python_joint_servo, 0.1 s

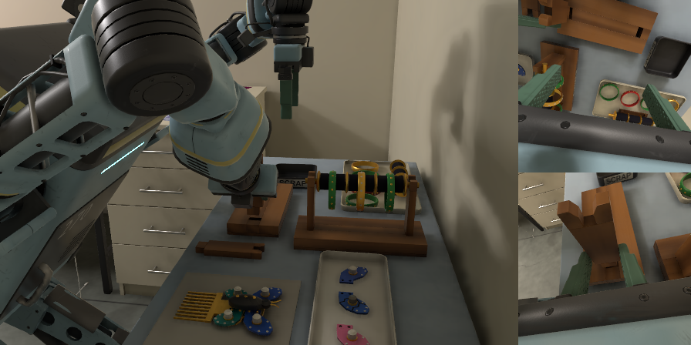R joints 163 12 -126 124 -46 -4 157, 384 118 83, -2 82 -57, 100 2 -1, 37. L joints 159 49 -88 111 -61 106 -114, 442 231 226, 0 0 -100, 0 100 0, 110. Torso joints 233. Base. Camera 552 -757 431, -16 93 -33, 99 17 -2
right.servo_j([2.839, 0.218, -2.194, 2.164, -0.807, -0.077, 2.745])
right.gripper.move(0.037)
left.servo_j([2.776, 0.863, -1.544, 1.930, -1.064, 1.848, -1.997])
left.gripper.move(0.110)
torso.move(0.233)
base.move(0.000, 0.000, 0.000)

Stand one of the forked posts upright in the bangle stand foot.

right.servo_j([2.829, 0.213, -2.195, 2.155, -0.809, -0.079, 2.740])
right.gripper.move(0.026)
